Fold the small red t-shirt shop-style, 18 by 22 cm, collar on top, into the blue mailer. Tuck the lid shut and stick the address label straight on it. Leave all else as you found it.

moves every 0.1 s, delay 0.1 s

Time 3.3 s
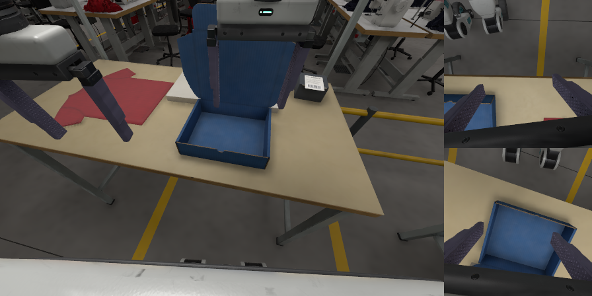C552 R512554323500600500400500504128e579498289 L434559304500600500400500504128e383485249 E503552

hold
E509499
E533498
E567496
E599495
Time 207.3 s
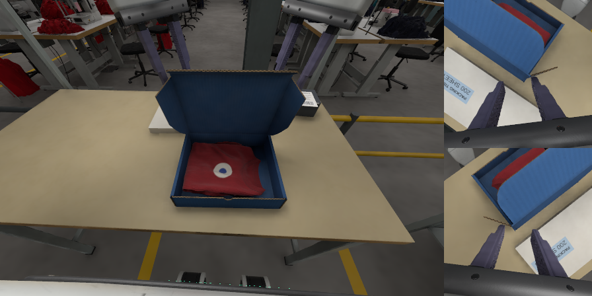C549 R536549341481598493432492573049e589508288 L472549344517598491425507434050e414506296 E503549

R494500500 L506501499501500499500
R496501496501500501500 L503502496501501498500
R498502492502500503500 L500502492502501497500
R500503489503499504500 L500502489502500495500
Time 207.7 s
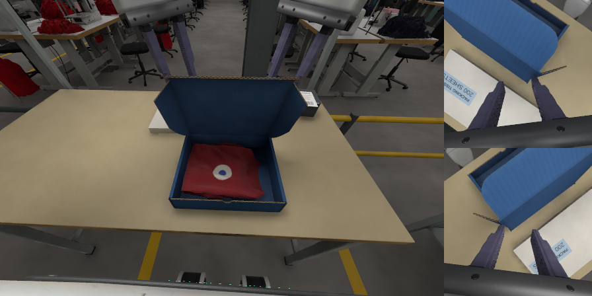C549 R533549340481598493432491572049e589508288 L474549343519598492425509435050e414506296 E503549

R499504487504499505500 L500503487503501494500
R499505485504499506500 L499505486503501494500
R499505485503499506500 L499506485503501494500
R499506485503498506500 L500506485503502494500
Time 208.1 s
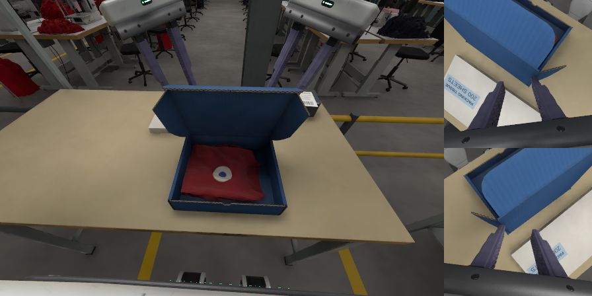C549 R533550335474596499432482571049e599511284 L474550338526596496425518436050e404509292 E503549

R499507485503498505500 L500507485503502494500
R499507486503498505500 L500508486503502495500
R499507488503498505500 L500507488502502495500
R499507490503498504500 L500507490502502496500
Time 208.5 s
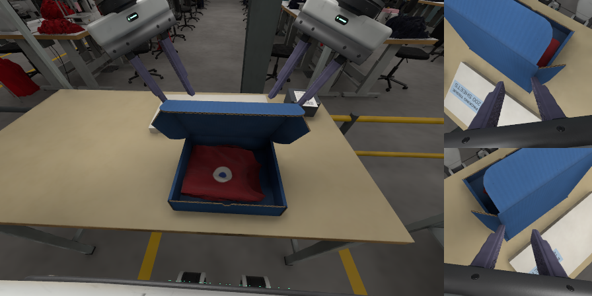C549 R532553329466594503432473568050e608515279 L474553331535594501425528440050e394513288 E503549

R499506492502498503500 L500506492502502497500e488504492
R499504496 L500504495501501498500e493501495
R500503499 L500503498
hold
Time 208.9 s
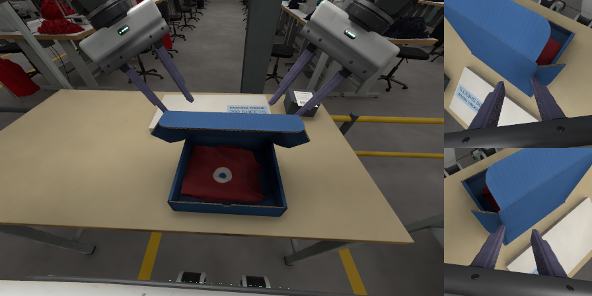C549 R532555325461592506431467565049e612518275 L474555328539592503426534442050e389515285 E503549

R500502500500500500500
hold
hold
hold
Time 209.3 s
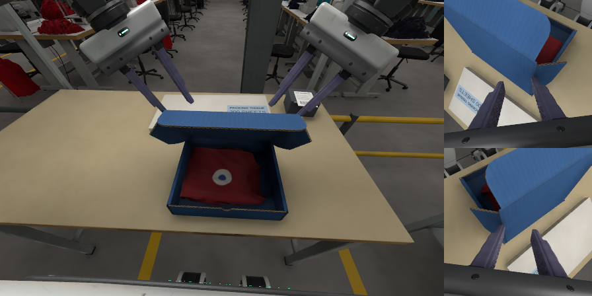C549 R532556325461592506431467565050e612518275 L474556328539592502425533442050e389515285 E503549

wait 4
R500500501 L500500502
R501499503 L499499503
R501498504 L499498504
R501498503 L499498504
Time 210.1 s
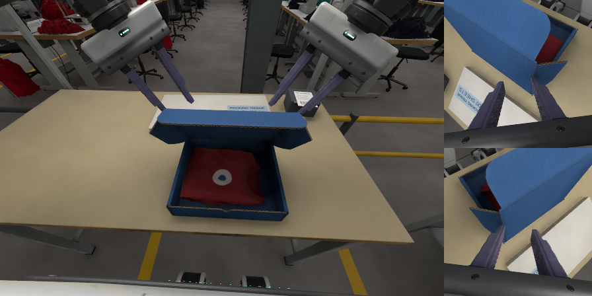C549 R532555326461592506431467565049e612518276 L474555328539592502425533442050e389515285 E503549

R501498503 L499498503
R501498503 L499498502
hold
L500500501
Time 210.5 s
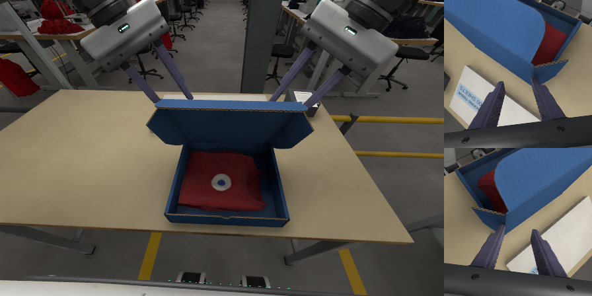C549 R533554327461592506431467565049e612518276 L473554330539592502426533442050e390515285 E503549

hold
L500500500
R500500501
R500499502 L500499502
R500498505500500500510 L500498505500500500510
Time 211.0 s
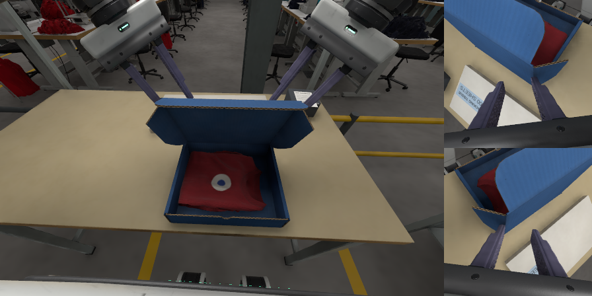C549 R533554327461592506431467565049e611518276 L473554330539592502425533442050e390515285 E503549

R499497508 L502497508
R497496511500500500520 L504496510500500500520
R496496512 L505496512
R497496513500500500530 L505496513500500500513
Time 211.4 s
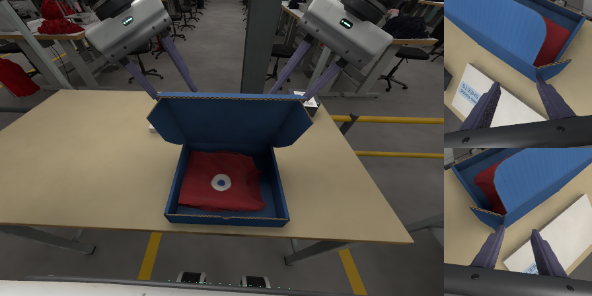C549 R532553331461592506431467565060e609517278 L474553334539592502425533442070e392514287 E503549

R497496514 L505496513
R497496514500500500510 L504496513500500500510
R496496513 L504496512
R496496512501500500510 L505497512500500500510
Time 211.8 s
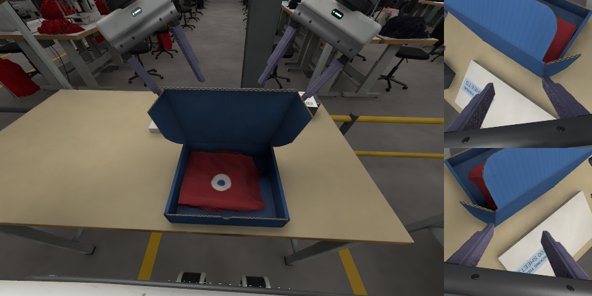C549 R531551337461592505431467565089e605516282 L476551340539592501425533442090e397513290 E503549

R497497510 L505497511
R497498509 L504498509
R498499506 L502499505
hold
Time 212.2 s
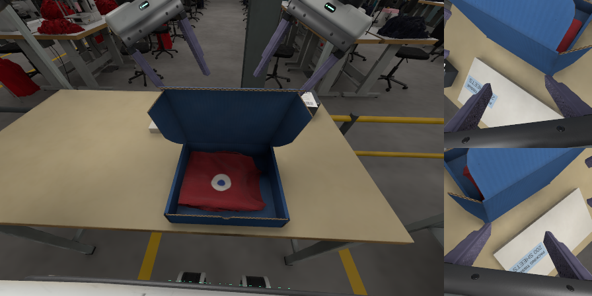C549 R529550342461592506431467565099e601515284 L478550344539592501425533442100e401513293 E503549

hold
R502500497499499499504 L497500498500501501504
R505501494499498498509 L494500495500502502509
R506501492499497497500 L492501493499503503500
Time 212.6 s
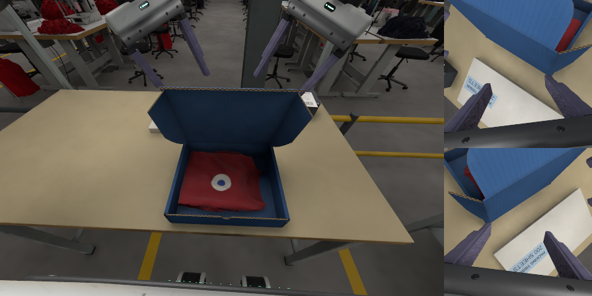C549 R530550341462592505430468564099e600515284 L477550343538592501424532443100e402513293 E503549

R507502490498497497515 L491501492499503503515
R507502490498496497500e502496497 L491502490498503504500
R508502489498496496507 L490502489498504504507
R508502487498496496500 L490503488498505504500
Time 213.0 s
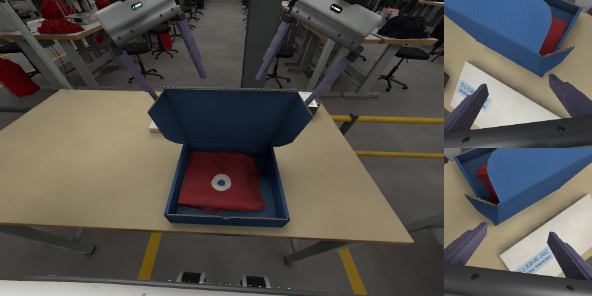C549 R533551337466594501425473561121e601514283 L474551339533594497420526446122e400512292 E503549

R506503486497495496503 L491503487498505504504e497496496
R505504485497495496500 L492503485498504505500
R503504484498495496500 L493503485498504505500
R501504484498496495500 L496504484498505505500
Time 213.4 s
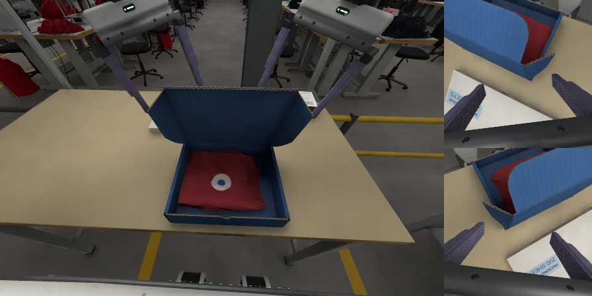C549 R535552330472596495420480556124e602514282 L470551333527596493415520451126e399511290 E503549

R498504485498496496500 L499504484498504504500
R495504487498497498500 L502504485499502503500
R494503488499499499500 L505503487
R492502490 L507503489
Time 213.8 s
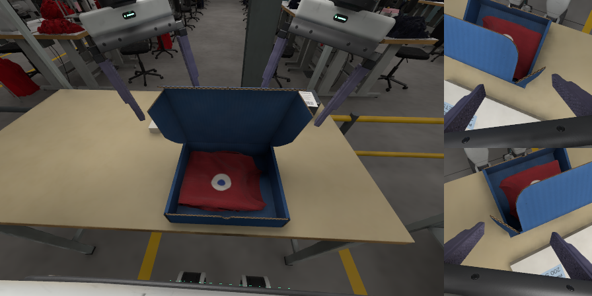C549 R534553324477597492416485553124e602513282 L470553327521597490412514455126e399510290 E503549

R491502492 L508502491
R491502495 L509502494
R492501497 L509501496
R495500499
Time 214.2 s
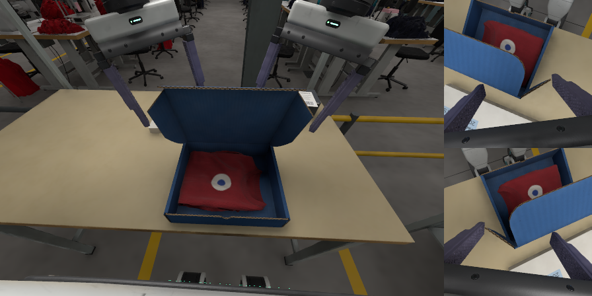C549 R531554321478597492416485553124e602513283 L473554323521597490412514455126e399510290 E503549

hold
L500500500
hold
R500501500500500500494 L500500500500501500494
R499500500 L501500500
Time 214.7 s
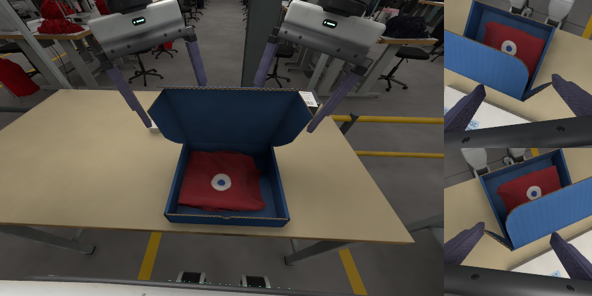C549 R530554321478597492416485553124e601513283 L474554323521597490412514455126e400510290 E503549

R498500500500499500489 L502500500500501500489
R497500500500501500500 L503500500500499499500
R497500499500504501492 L503501499500496499486
R496501498500504502500 L504500498500495498500
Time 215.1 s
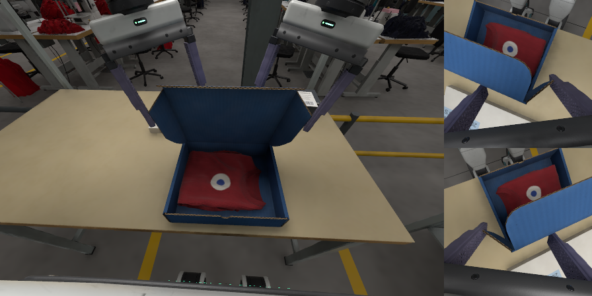C549 R529554321477597492418485555113e601513283 L475554323522597490413515453115e400510291 E503549

R496501498500503502495 L504500497500496499494
R496501498500504502500e503497497 L504500498500495499500
R495501498500504502494 L504500498500496498494
R496500498500504501500 L504500498499496498500
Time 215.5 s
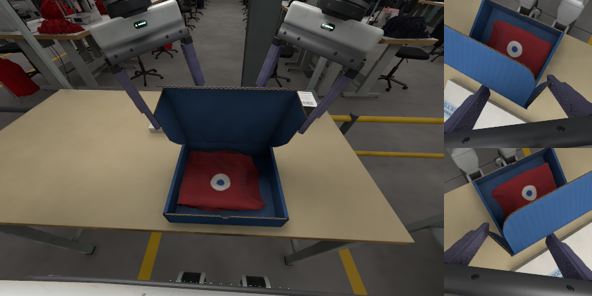C549 R528555320474596494423483562106e602513282 L476555322525597492418517445107e398510290 E503549

R496500499500503501492 L504500498499496499492
R496500499500503502500 L504500499500496499500
R497500498500503502496 L504500500501496498495
R496500499500504501500 L504500500500495498497
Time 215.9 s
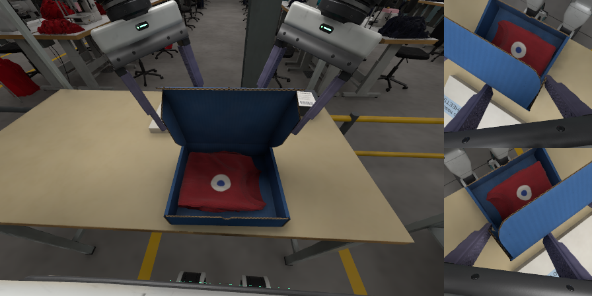C549 R526555320471596496428481567096e604513281 L478555322528596494423518439094e397511289 E503549

R496500500500504501493 L503500499500495498495
R496500500500504502495 L504500499500495498496
R497500499500504502500 L504500500500495498500
R498500500500503501500
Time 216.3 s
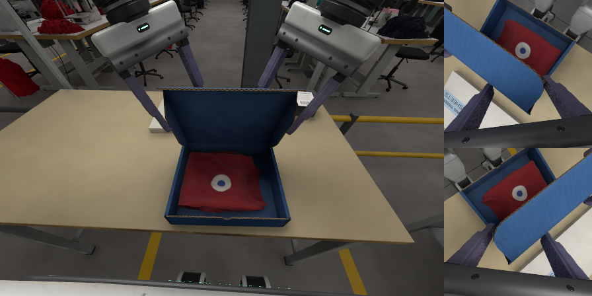C549 R525555320469595498434480572088e605513280 L479555321530595496428520434094e396511288 E503549

L501500500500499499500
R499500500 L500500500
R500500500 L500500500500500500500
R500500502500500500497 L500500502
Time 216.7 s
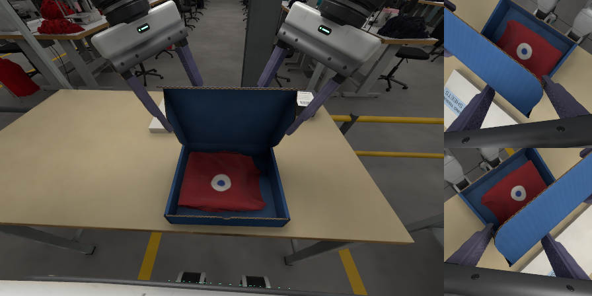C549 R525555320469595499435479573090e605513280 L479555321531595496429521433090e395511288 E503549

R500500504500500500496 L501500505
R500500507500500500509 L501500507
R500500508 L501500508
R500500509 L501500509
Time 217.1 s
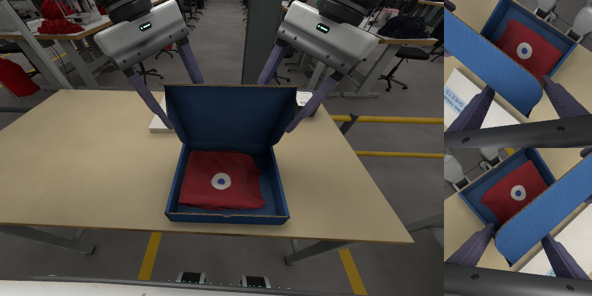C549 R525555322469595499435480573090e604513281 L479555323531595496429520433090e396511289 E503549

R500500510 L501500510
R500500511 L501500511
R500500511500499500490 L500500511
R500500511 L500500511
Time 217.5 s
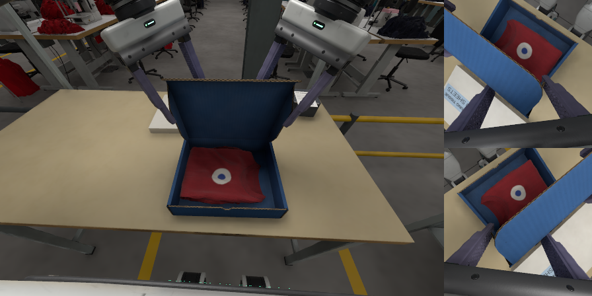C549 R525555326469595499435480573090e602513282 L480555328531595496429520433090e398511290 E503549

R500500510 L501500511
R500500510501500500509 L501500510
R500500509 L501500510
R500500507 L501499509
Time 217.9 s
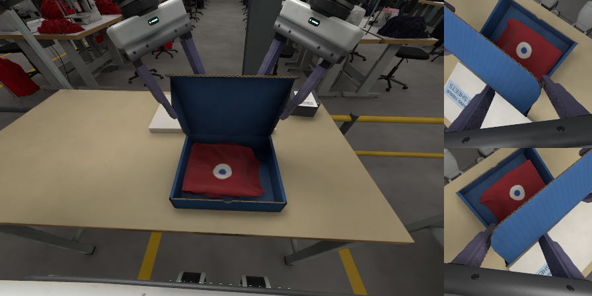C549 R525554331469595499436480574081e600513284 L480555332531595496429520433090e401512292 E503549

R500500506 L501499507
L501499504
R500500502
hold
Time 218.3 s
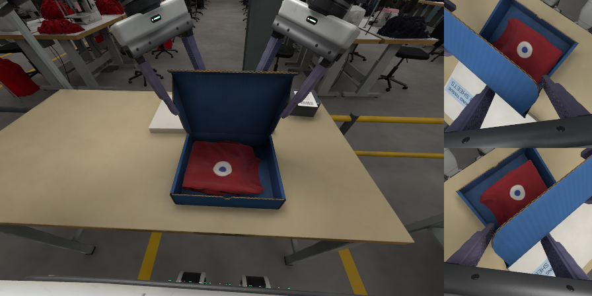C549 R525554333469595499435480573089e598513285 L480554335531595496429520432090e402512293 E503549

hold
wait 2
R499501497502500500500 L500502497502500500500
R499503493505500500500 L500503493505500499500
R499504491507500500500 L500504491507500499500
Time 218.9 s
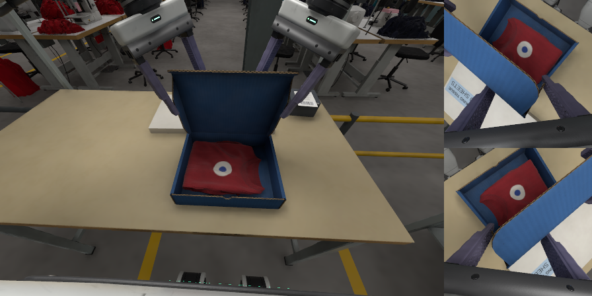C549 R525555333469595500435479573089e599513285 L480555334531595498429521433090e402512292 E503549

R500505490508500500500 L500505490508501500500
R499506489508500500500 L500506489508501500500
R499506488508500500500 L500507488508500499500
R499507488509500500500 L500508488509500499500
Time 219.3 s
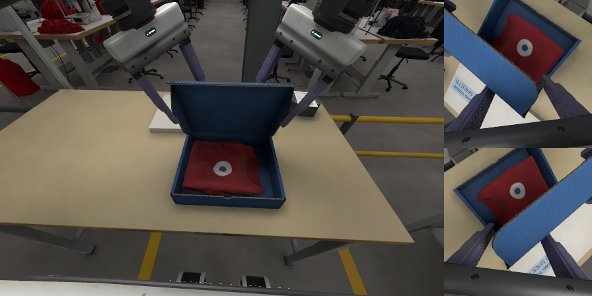C549 R525557328470595512435471570090e605514280 L480557330532594509429530436090e395512288 E503549

R499508488509500500500 L499508488509501500500e487499489
R499508488509499500500 L500509488509501500500
R500508489508499500500e512500488 L500509488508501499500
R499508490506498502500 L500509489505502498500
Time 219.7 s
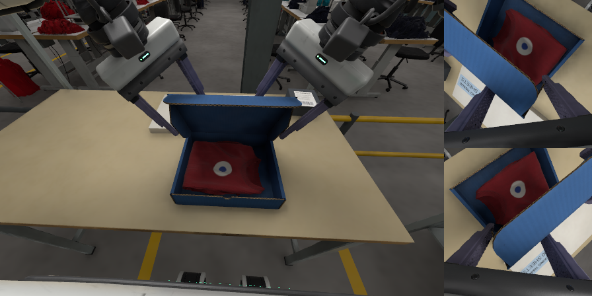C549 R525560323470592525435461565090e611516275 L480560325533592523430540441090e388513283 E503549

R499508491503498504500 L500508491502503496500
R499507492502497504500 L500507492501503496500
R499505493501497504500 L500506493501502497500
R499503496
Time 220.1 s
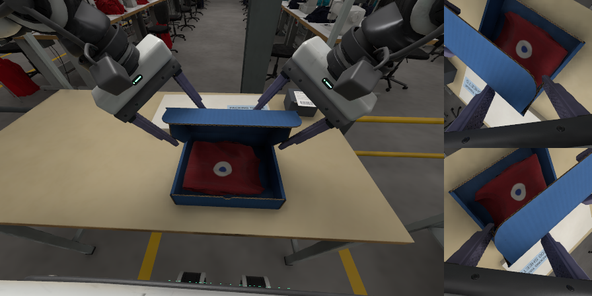C549 R525563319465588531435453560090e617518270 L479564321538588527430547446090e383516279 E503549

L501501499500501499500
L501501500
hold
hold
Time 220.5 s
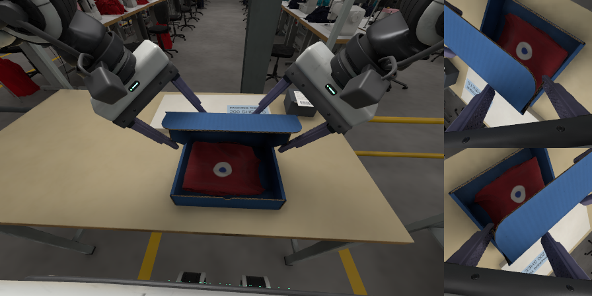C549 R525564318463588530435452559089e618519269 L479564320540587527431549447090e382517279 E503549

R499502498501499501500 L501503498500501499500
R499505495502498503500 L501505496501502498500
R499506494502497504500 L500507494501503497500
R499507493501497504500 L500507493501504496500
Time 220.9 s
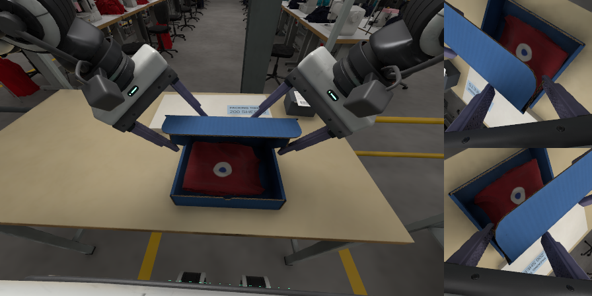C549 R524565317460586531435449557090e619521268 L480566318542586528431550448090e381518278 E503549

R499508493501496504500 L500508493502504495500
R499509493502496504500 L501510492502504495500
R499510492503496505500 L501510492502505495500
R499511492502495505500 L501511492501505495500
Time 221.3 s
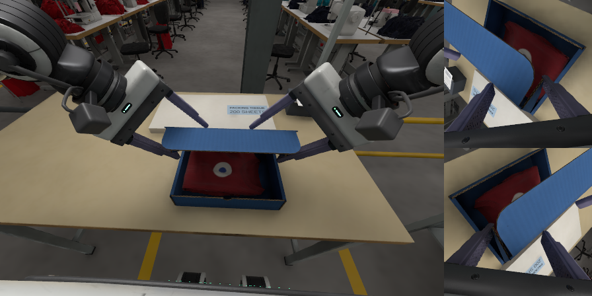C549 R524569313453582531436444552089e623525264 L480570315550582527432557454090e376523273 E503549

R499510492502494504500 L501511492502505496500
R499511492502494504500 L501512492502506496500
R499511493503494504500 L501512493502506496500
R499511493503494504500 L500512493502506496500
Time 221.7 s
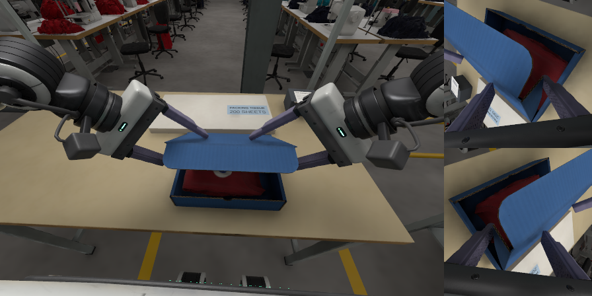C549 R524574310445578529436438544089e627530258 L480574312558577525433563461090e372528268 E503549

R498511494502495504500 L500511494502506497500
R499511494502495503500 L500511494502506497500
R499510495502495503500 L501511495502505497500
R499510496502495502500 L501510496501505498500
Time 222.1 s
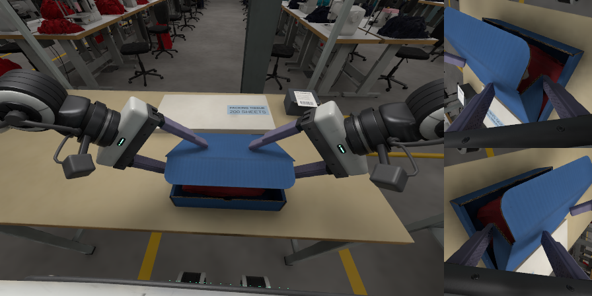C549 R523579307438574528436433536089e630534252 L480579309564573522433568469090e369533263 E503549

R499508497501496502500 L500509496501505499500
R500507497501496502500 L500507497501504499500
L500504498
hold
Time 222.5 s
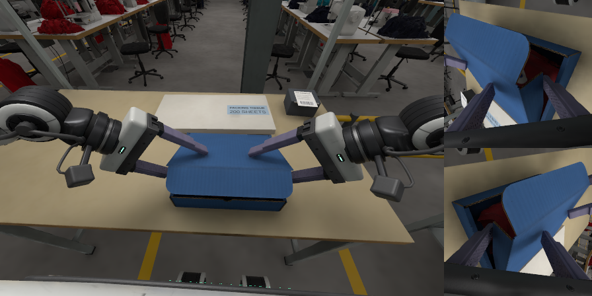C549 R523582306434571525436430531090e631536250 L480583308567571519433570474090e367535261 E503549

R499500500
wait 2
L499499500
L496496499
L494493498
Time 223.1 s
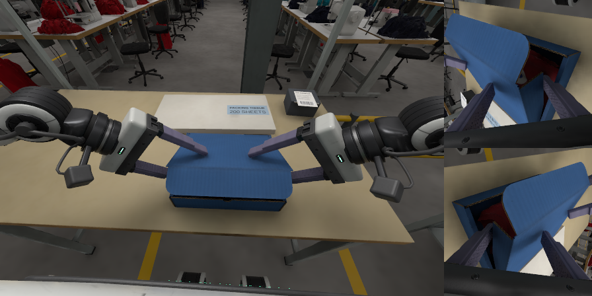C549 R523582306434571525436430531090e631537249 L480582308567572519433570474090e367535261 E503549

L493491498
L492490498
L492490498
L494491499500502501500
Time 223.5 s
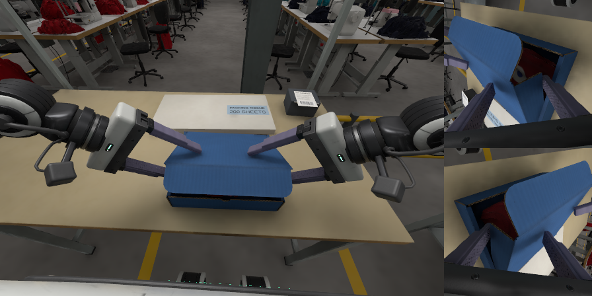C549 R523582306434571526436429531097e631537249 L476579307567572519433570474090e366535257 E503549

L496491500500503501500
L497490500500503502500
L496490498500504503488
L496490499500505503500
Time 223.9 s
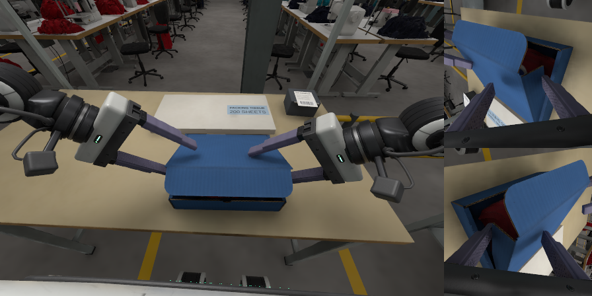C549 R523582306434570526437429531090e631537249 L474575306566573517430568477090e365534256 E503549

L496489499500505503467
L498487499500505504500e503490507
L499485499500505504460
L501484499500505504477
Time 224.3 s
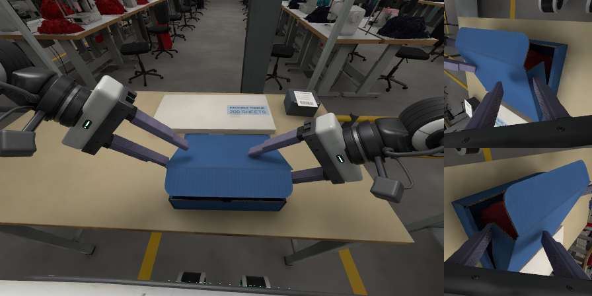C549 R523582306434570526437429531091e631537249 L472570306562577512425564483047e367531259 E503549

L505483500500506503473
L507487501500506504500
L510489501500506504487
L513492500500506504500
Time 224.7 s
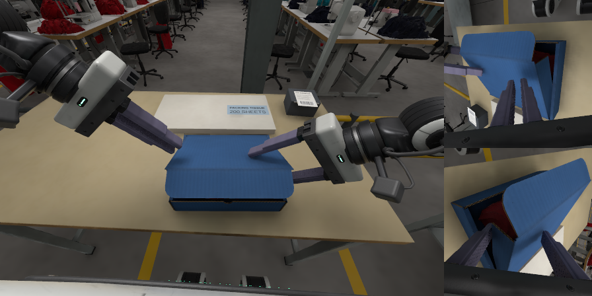C549 R523582306434571525436429531090e631537249 L475563306559581506420559490001e370527265 E503549

L515497501500506504500
L515502501500506504500
L514506501500506504500
L513508501500506504500
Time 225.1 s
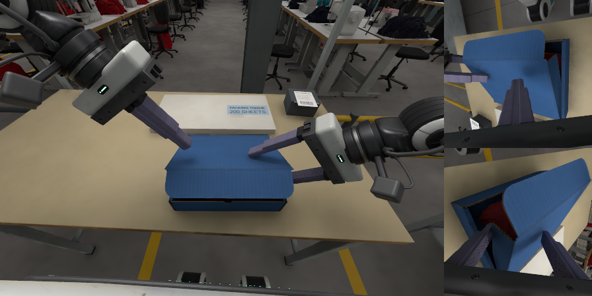C549 R523582306434571525436430531090e631537249 L481562306554584501416554498000e377523275 E503549

L511510500500505503500
L509511500500503502500
L507511500
L506510500
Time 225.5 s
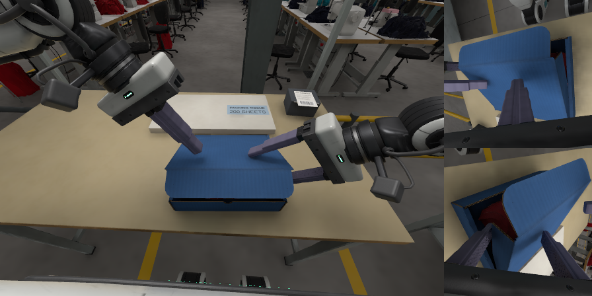C549 R523582306434571525436430531090e631537249 L486567306550587497413550503000e383522281 E503549

L505510500
L503509500
L501508500
L501505500
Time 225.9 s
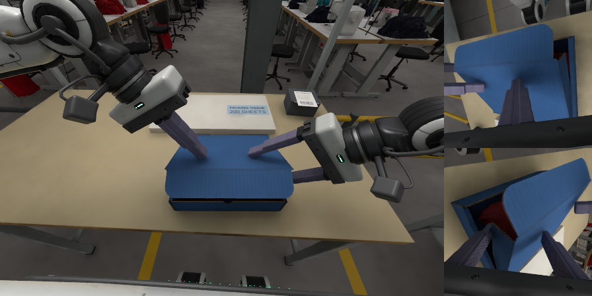C549 R523582306434571525436430531090e631537249 L488571306550587497413550503000e384523283 E503549

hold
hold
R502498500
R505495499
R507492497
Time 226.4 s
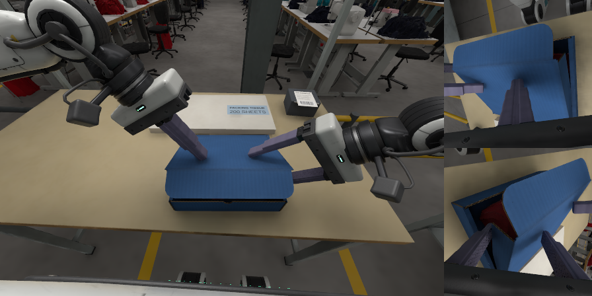C549 R523582306434571525436430531090e631537249 L488571306550587497413550503000e384524283 E503549

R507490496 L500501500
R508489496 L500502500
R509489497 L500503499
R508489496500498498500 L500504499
